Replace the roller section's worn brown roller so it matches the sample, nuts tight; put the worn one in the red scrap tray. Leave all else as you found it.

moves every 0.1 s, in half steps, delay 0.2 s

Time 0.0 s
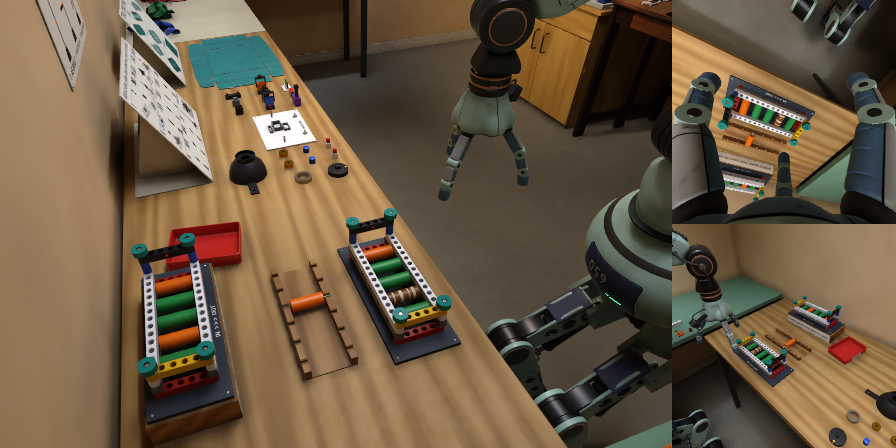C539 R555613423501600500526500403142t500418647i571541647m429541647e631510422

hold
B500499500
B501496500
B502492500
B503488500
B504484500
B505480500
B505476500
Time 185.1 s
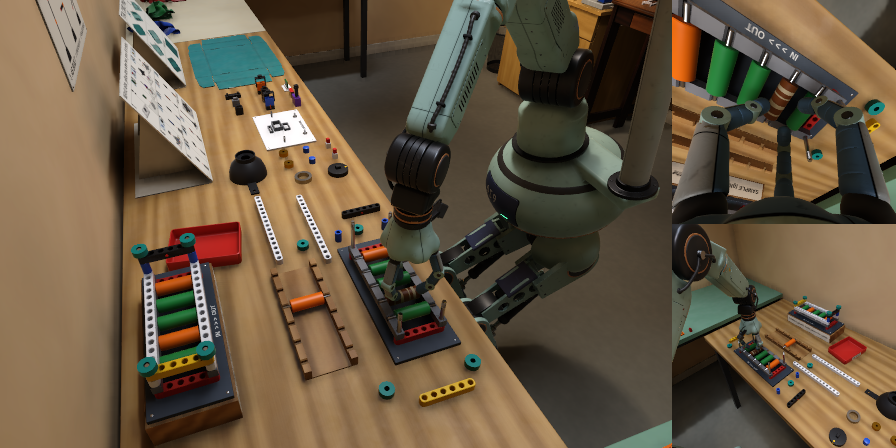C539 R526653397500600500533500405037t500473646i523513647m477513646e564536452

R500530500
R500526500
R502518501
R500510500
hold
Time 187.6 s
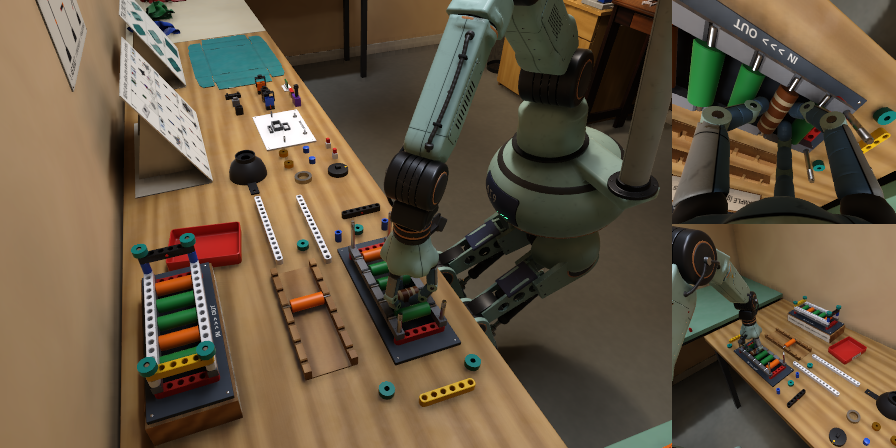C539 R526660396500600501533501405023t500472648i511508648m486509647e562539449

Ri495495498m500499500
Rt500509497i490492494m507495497
Rt500515494i484489488m514491492
Rt500519492i479486484m518489489
Ri483486486
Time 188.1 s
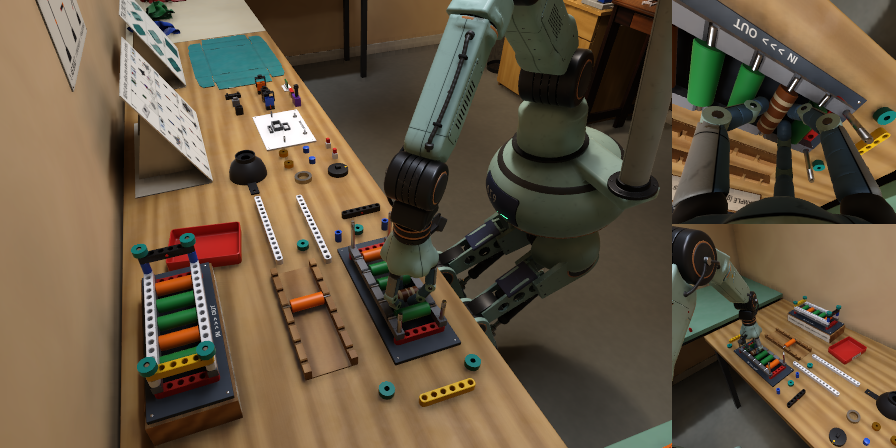C539 R526660396500600501533501406019t500472647i508507648m488507646e562539449

hold
Ri485487488
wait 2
R501486498
R501470498
R500458500
R496458502500502500500
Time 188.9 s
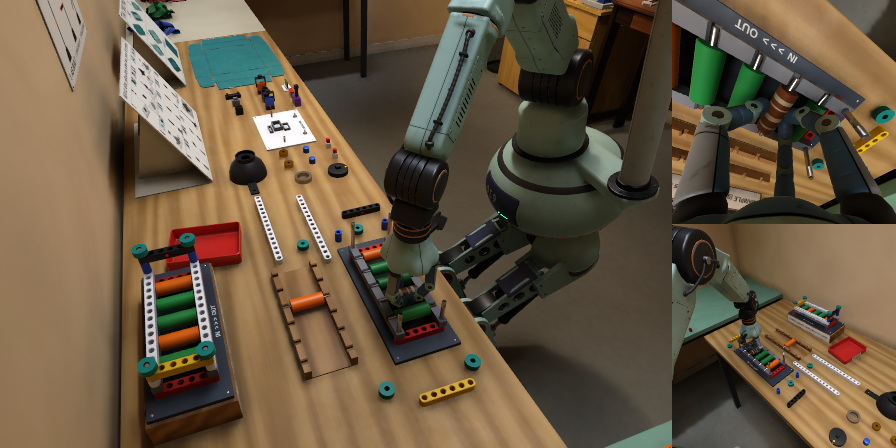C539 R526658396500600501533501406013t500473647i503506645m492507644e562539449

R475462511498508499500
R450470522497518498500
R423480534492528498500
R404486544491534500500
R396492549491536500500
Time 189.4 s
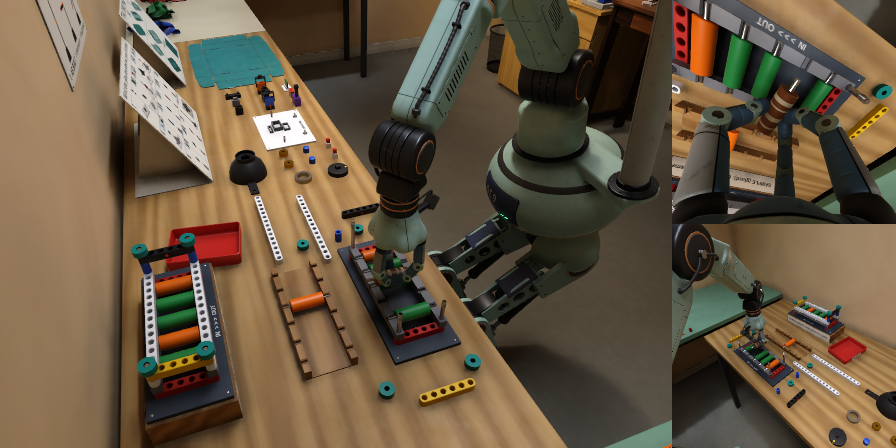C539 R519648400501600498523498403013t500473647i503506645m492506644e563535454

R396498549491536500500
R396502549493538501500
R396502549492538502500
R394502548491538504500
R394504548491538504500
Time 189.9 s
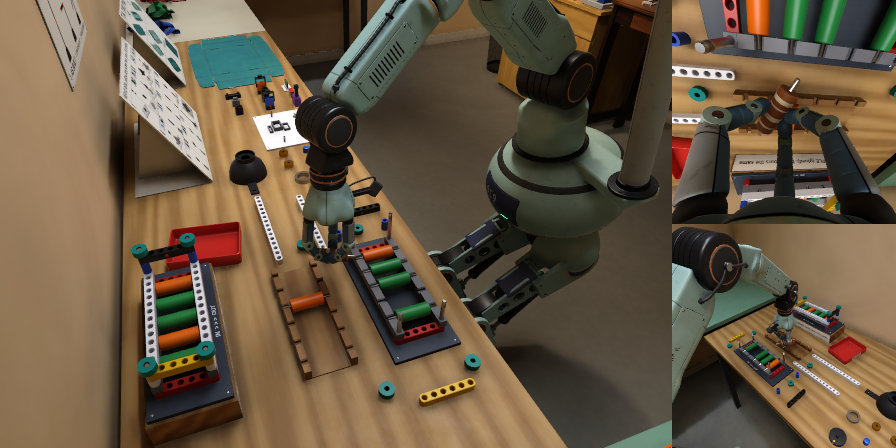C539 R490647412500599490489490401013t500473647i503506645m492506644e552540461

R398506545491536504500
R397508547491536504500
R397508547493538505500
R397510547492538507500
R397512547492538507500
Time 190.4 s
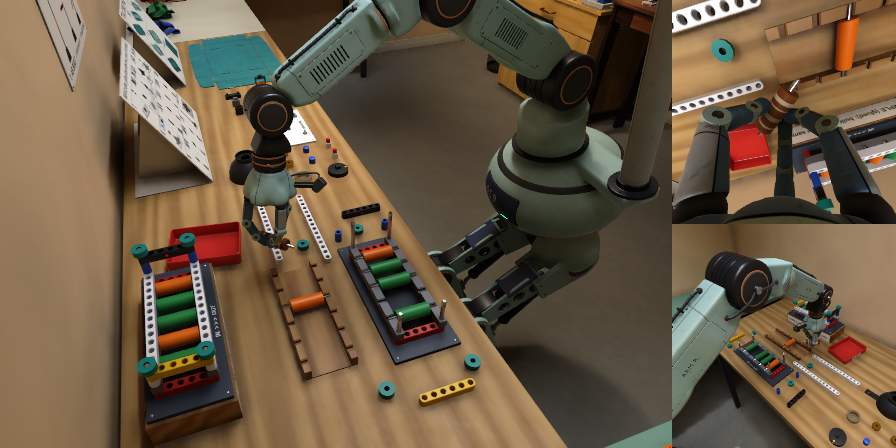C539 R462648425493598483456481412013t500473647i503506645m492506644e540551467

R397514547493538508500
R406516543493534508500
R420516535495530509500
R443516523497522505500
R465514512498512503500
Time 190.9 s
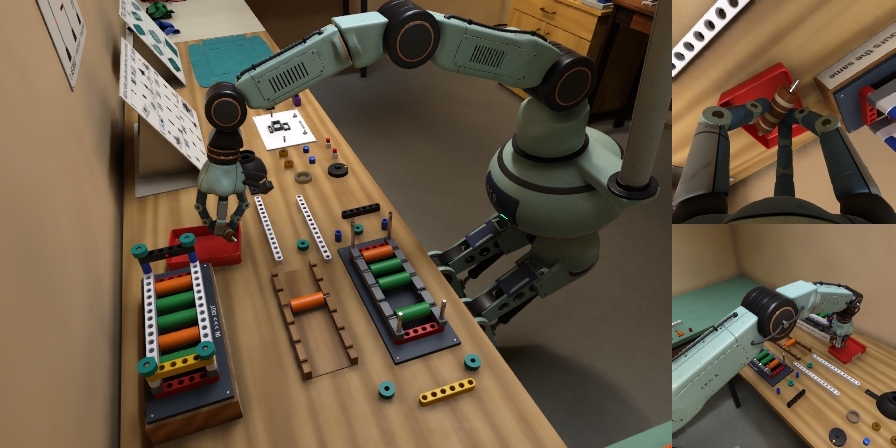C539 R435652437482596481430473433013t500473647i503506645m492506644e528570472

R483510506
R496502502501502503500
R500500500
hold
hold
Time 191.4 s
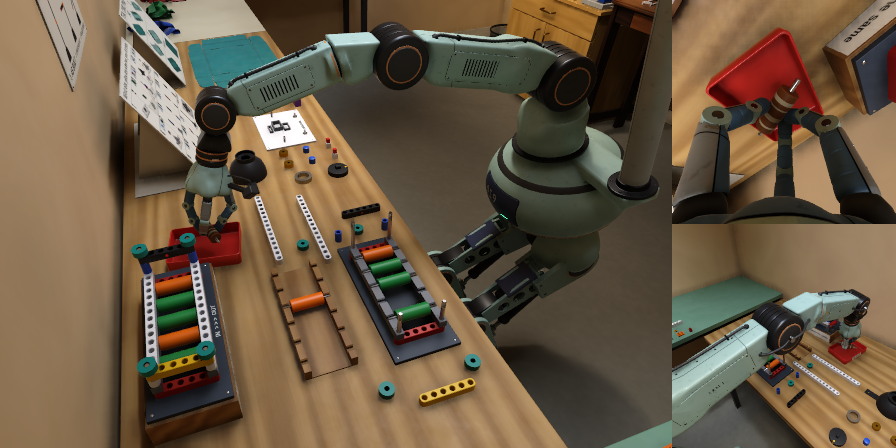C539 R428654440478596482425471440013t500473647i503506645m492506644e524580474

hold
hold
R500512500
R500526500
R500534500
R500534500
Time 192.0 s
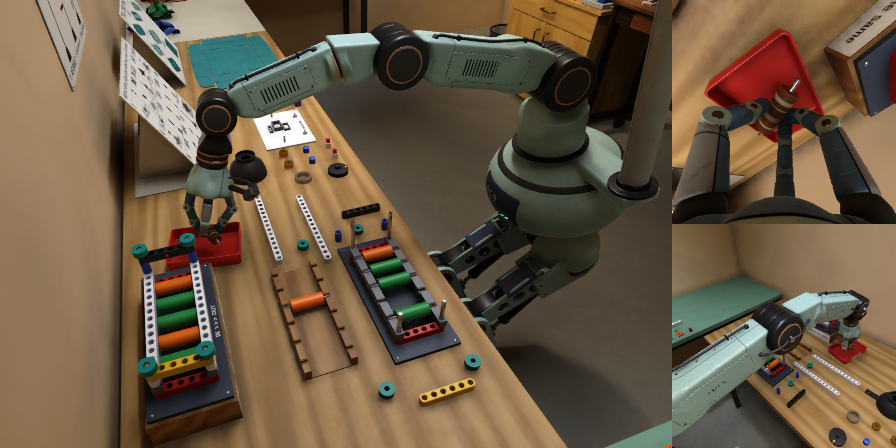C539 R428656440478596482426471440013t500473647i503506645m492506644e524580473

R500528500
R500520500
R500514500
R500508500
hold
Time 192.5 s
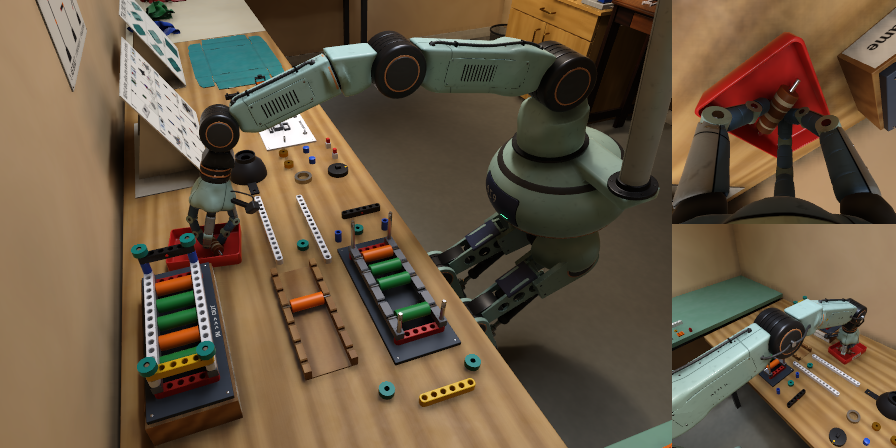C539 R428663440478596482426471440013t500473647i503506645m492506644e523584473

hold
R502502501t500509497i493493495m507495496
Rt500499500i499500500m501500500
R502502501t500498500i502501500m498501500
R502502504t500496500i504502500m496502500
Rt500493500i513505500m490505501
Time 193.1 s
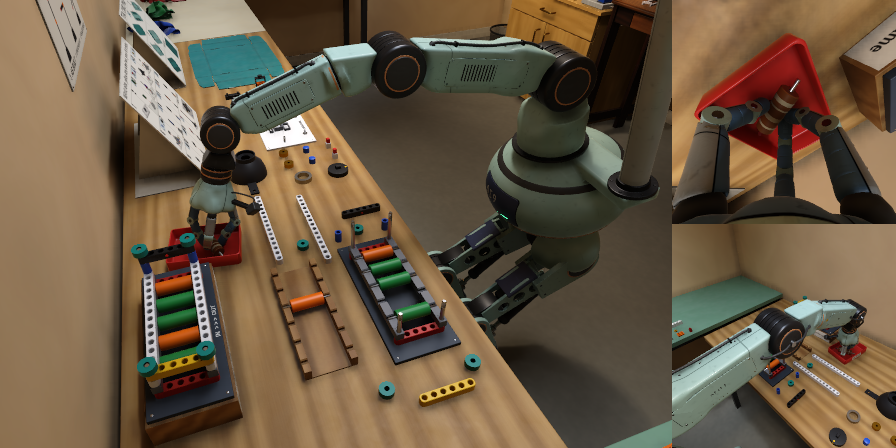C539 R428664440477596482426471440014t500473647i503507646m491507644e523584473

R502500501t500493500i521507500m488505502
Rt500493500m489505502
Ri510503501
Rt500496500i503500501m497501501
hold
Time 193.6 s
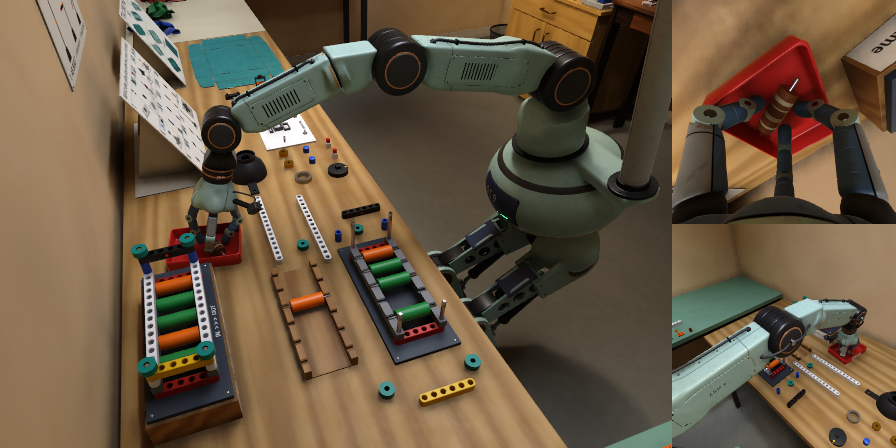C539 R428664440477596482426471440038t500467646i520513646m480512646e524583473

hold
R500484500
R500466500t500498501
R500452500t500504501
R504450498500498500500t500508500
R518456485501488498500t500510500
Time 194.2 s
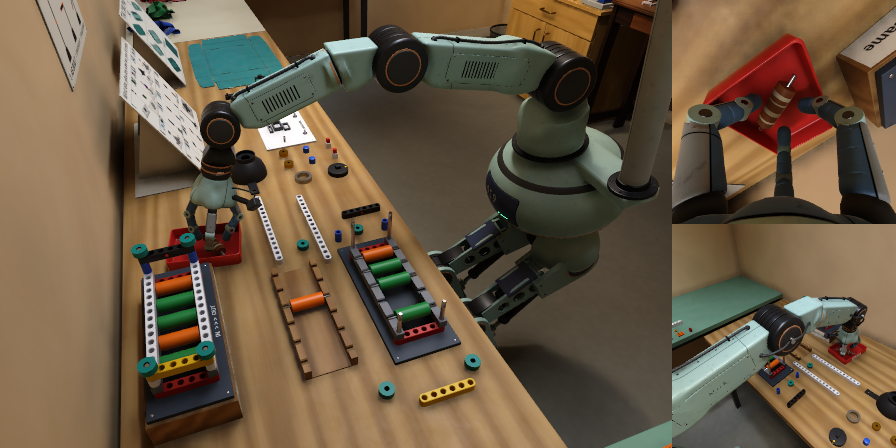C539 R428660440478596482426471440044t500463646i524514647m477513647e524581473

R535466471503476495500
R554478455507464492500
R565488443508456493500t500501500
R571496439511452493500
R574498439511450493500
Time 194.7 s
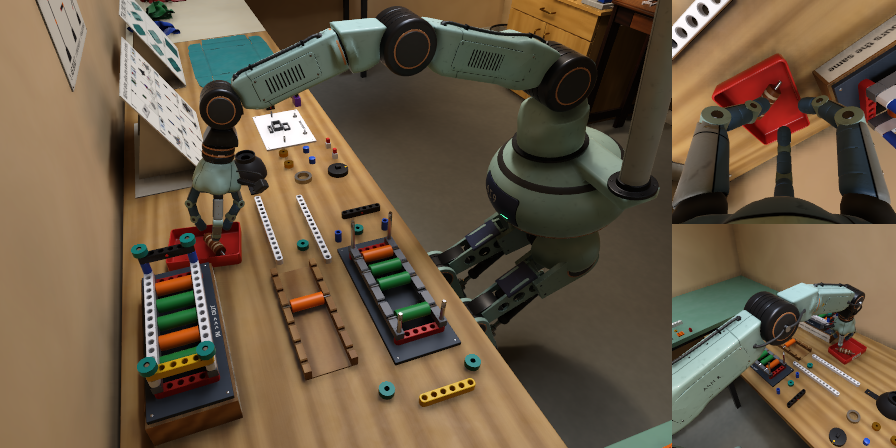C539 R436650434483597481436475427037t500473647i524513647m477513647e527572471

R572502438510450494500
R572506438512450495500
R572508438512452495500
R574512439512452495500
R574514439513452498500
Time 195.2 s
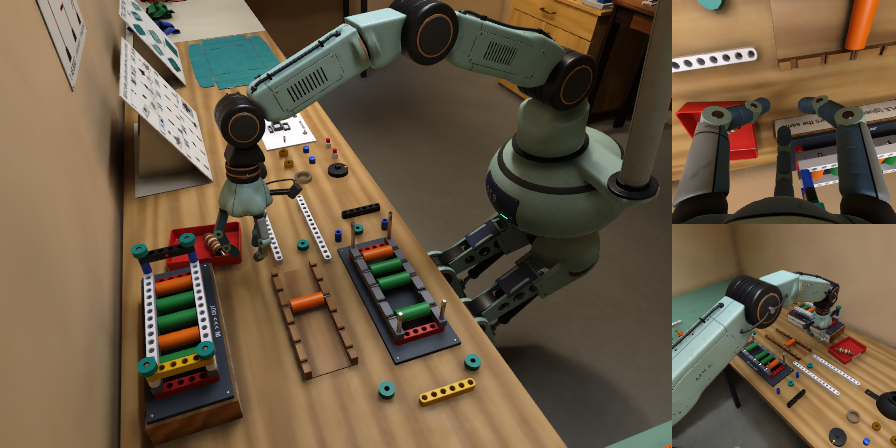C539 R456650418496599486475486404037t500473647i524513647m477513647e534565462

R571514439512454500500
R566516445511458501500
R554518455509464500500
R537518468506474501500
R523516481504486500500
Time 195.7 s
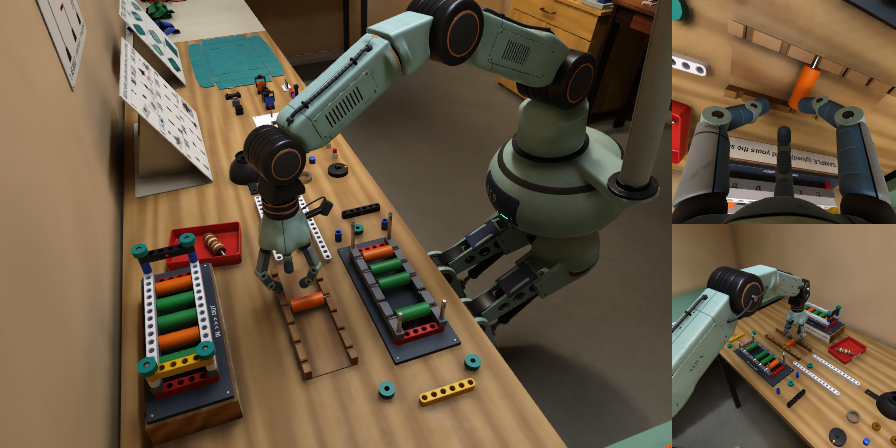C539 R476654402500600497518497402037t500473647i524513647m477513647e541562452

R511508493500494500500
hold
R500500500500500500500
hold
R500500500
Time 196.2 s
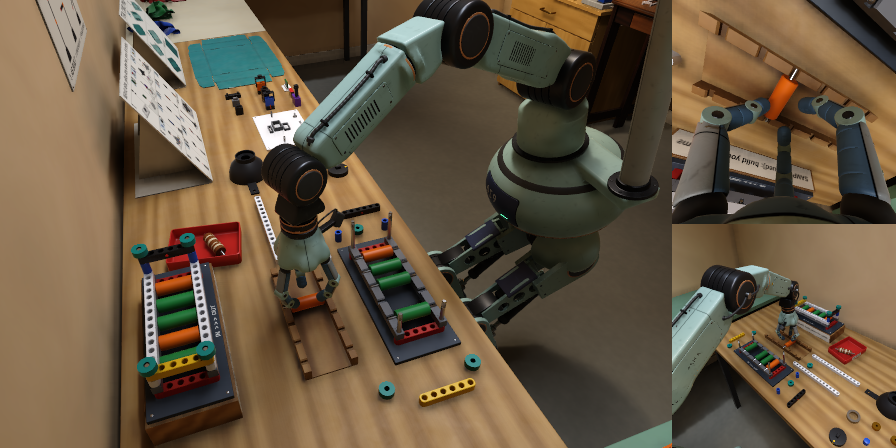C539 R481657397500600500531500405037t500473647i524513647m477513647e543562448

hold
hold
hold
R502508501500498500500
R504516505
R504522505500498500500
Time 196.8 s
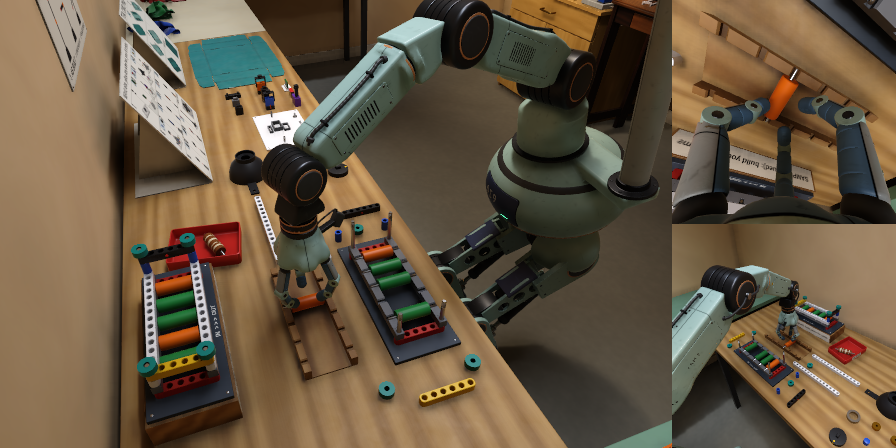C539 R481657397500600500532500405037t500473647i524513647m477513647e543562448

R502524501
R500522500
R500518500
R500510500
R500506500
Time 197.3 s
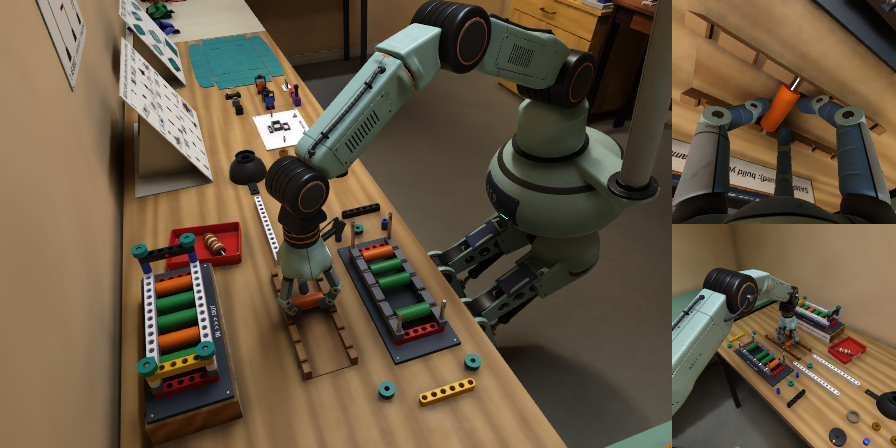C539 R482663398500600500533500406037t500473647i524513647m477513647e543564448

hold
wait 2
R501500498t500505500i496498500m505497500
hold
R501500498t500503500i496498500
Rt500500499i496497500m505497499
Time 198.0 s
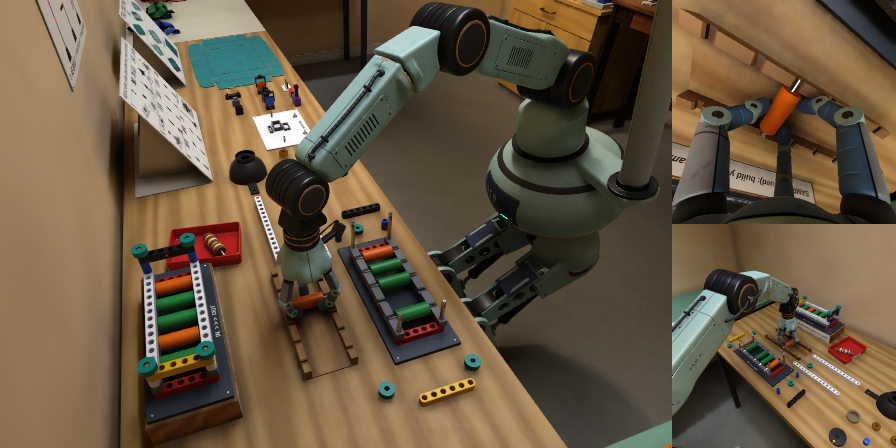C539 R482664398500600500533500406036t500474647i522513646m478513647e542564447

Ri496497500m505496499
R501500498i496497500m505497499
R501500498i495497500m505497500
R501500498i495497500
Rt500501500i495497500m505497500
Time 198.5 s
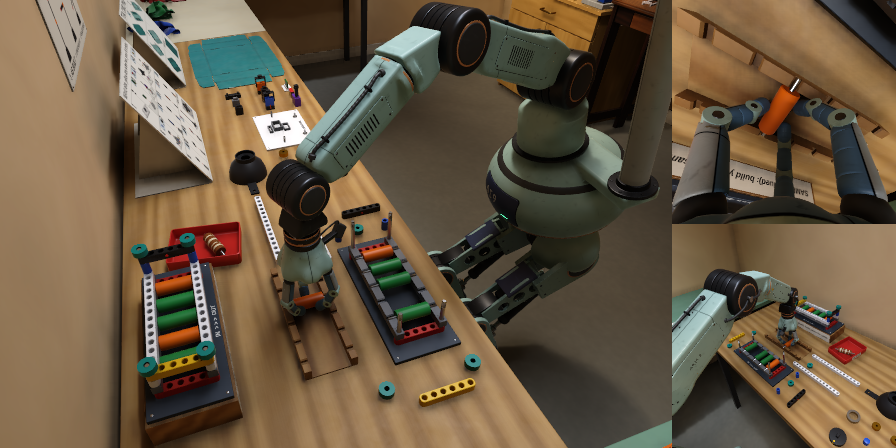C539 R482664398500600500533500406028t500473647i517510647m484510647e542564447

R501502498i494496499m505496499
Ri494496499m506496499
Ri494496499m506496499
Ri494496499m505496499
Ri494495499m506495499
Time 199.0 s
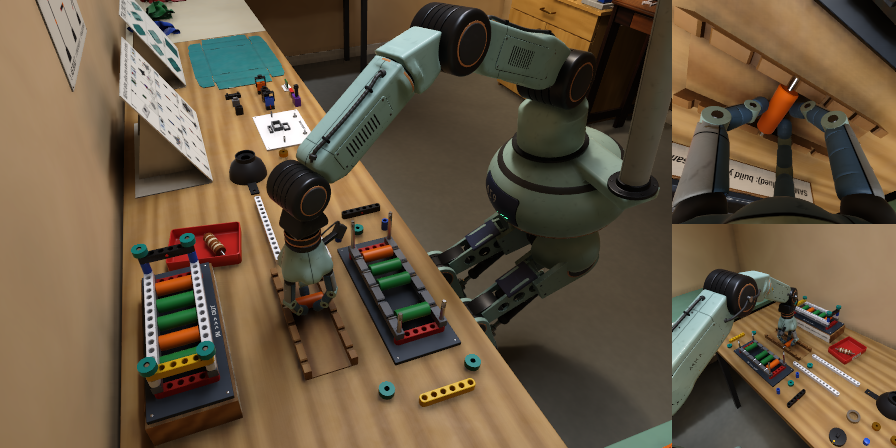C539 R482664397500600500533500406021t500472648i512508648m488508647e543564447

R500502500i494495499m506495499
Rt500506498i495495497m505496497
R500502500t500512496i488492492m511492492
Rt500518493i482488486m517488486
R500498500t500520492i481487485m518488486
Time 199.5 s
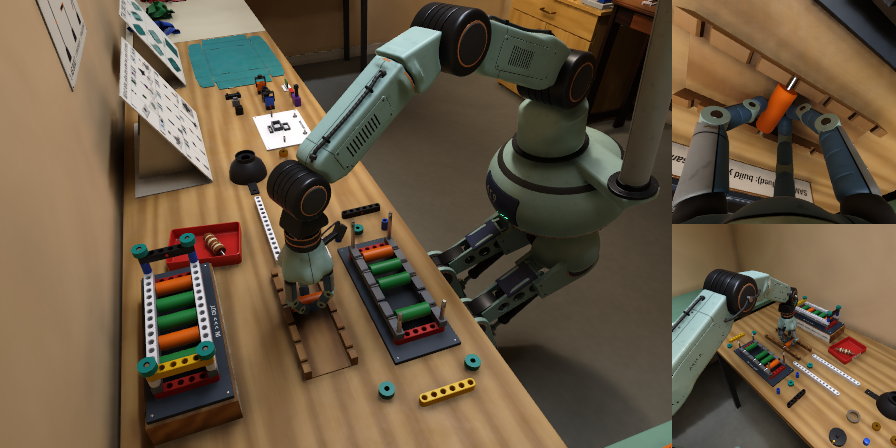C539 R483664397500600500533500406017t500470648i508506649m492506648e543564447

R500486500i482488486
R500472500
R500462500
R507458499
R531456499
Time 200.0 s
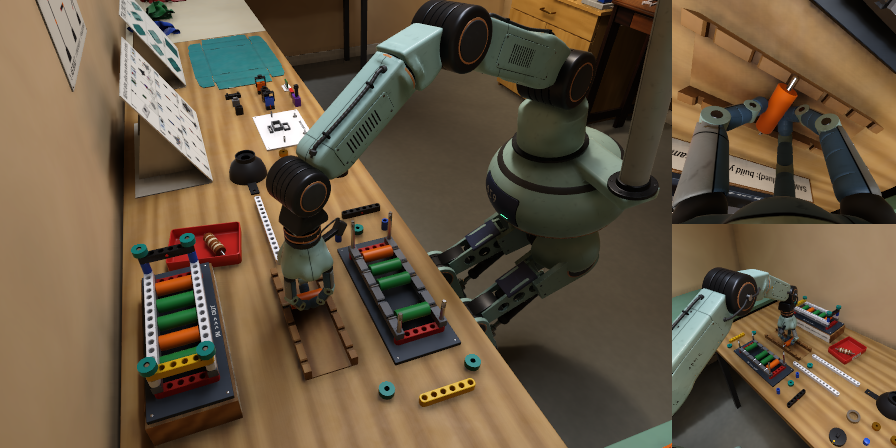C539 R483661397500600500533500406013t500471647i506505646m494505646e543563447

R561462498
R584472497
R599482496
R603490497
R603496497
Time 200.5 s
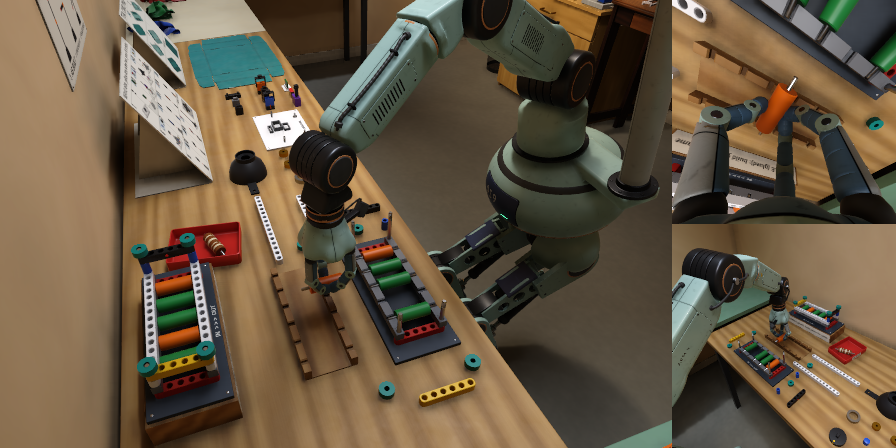C539 R495651397500600500533500406013t500471647i506505646m494505646e551549450

R599502496
R586506498
R561512498
R535514499
R516510500
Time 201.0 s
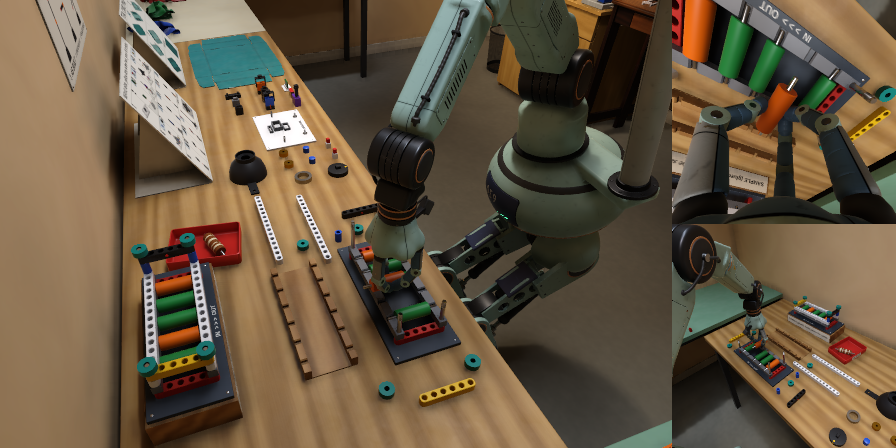C539 R521651396499600500533500406013t500471647i506505646m494505646e563536452

hold
hold
hold
hold
hold
hold
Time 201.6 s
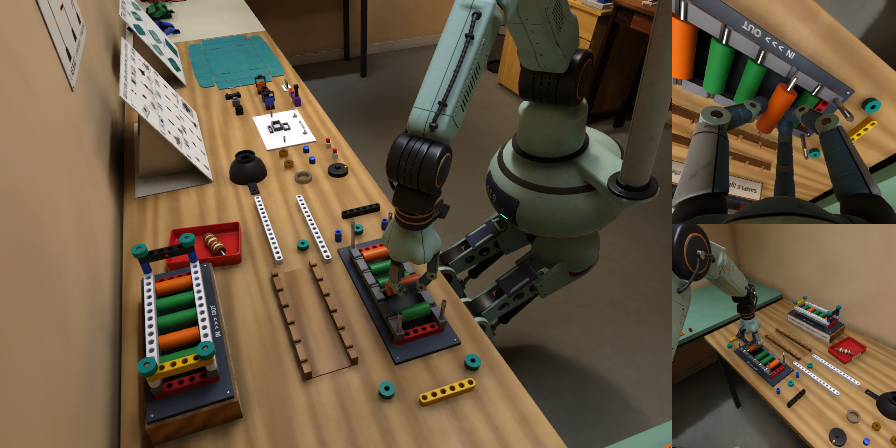C539 R526652396500600500533500406013t500471647i506505646m494505646e564536451

R502510501
R502520501
R502524501
R500524500
R500522500
R500516500
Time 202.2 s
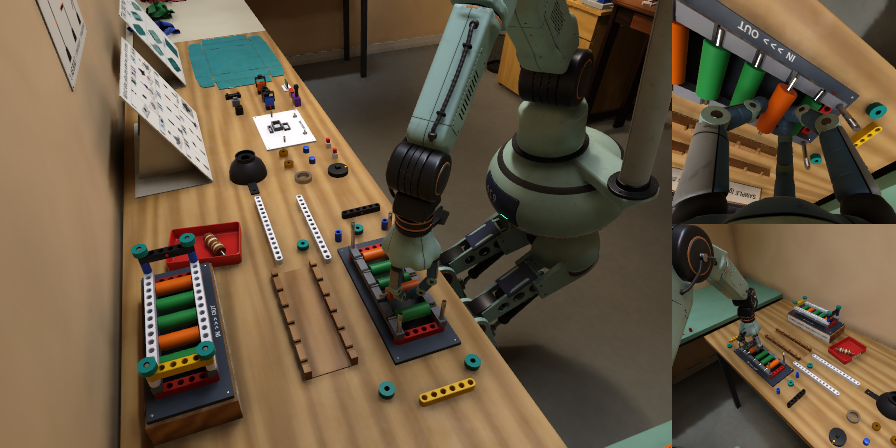C539 R527657396500600500533500406013t500471647i506505646m494505646e563537450

R500510500
R500506500
hold
hold
hold
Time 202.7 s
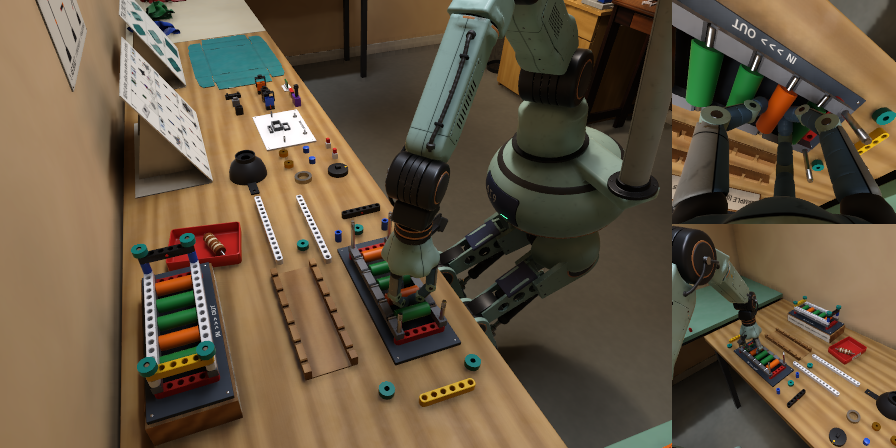C539 R526660396500600500533500406013t500472647i506505646m494505646e562539449

Rt500518493i486490489m514490489
R499500502t500511496i498497495m502497496
R500498504t500504499i512505500m487505500
Rt500502499i517508501m483508501
R498498503i519507502m481508502
Ri516506501m484506501
Ri505502500m494502500
